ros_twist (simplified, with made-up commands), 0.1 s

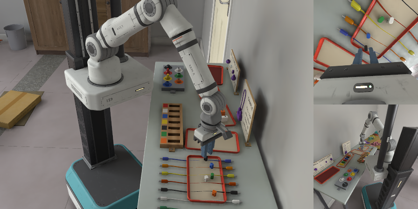R 614 131 44, 0 0 -100, 3 -100 0, 20. Base. Camera 1222 -523 846, -68 47 -56, 57 82 0

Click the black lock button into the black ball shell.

twist: {linear: {x: -0.005, y: -0.002, z: -0.021}, angular: {x: 0.00, y: 0.00, z: 0.00}}
gripper: {position: 0.020}
cmd_vel: {linear: {x: 0.000, y: 0.000}, angular: {z: 0.00}}
